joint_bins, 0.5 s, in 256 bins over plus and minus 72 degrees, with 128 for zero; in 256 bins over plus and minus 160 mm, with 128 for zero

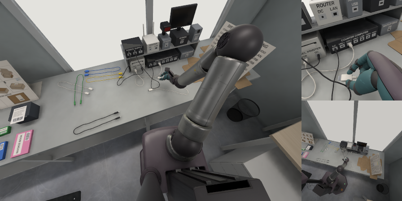R joints 32 41 22 121 151 29 -127, 561 3 100, 31 60 -74, 88 -47 -1, 3, tips 13 35 124, 19 60 126, 7 45 63, -11 43 56, -22 42 51. Torso joints 685. Base. Head -6 61. Camera 8 146 753, 48 -5 -87, -11 -99 0

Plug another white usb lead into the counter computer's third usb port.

75 131 73 122 134 132 170 0 130 129 128 128 126 127 128 128 128 128 128 128 128 128 128 128 128 128 128 128 128
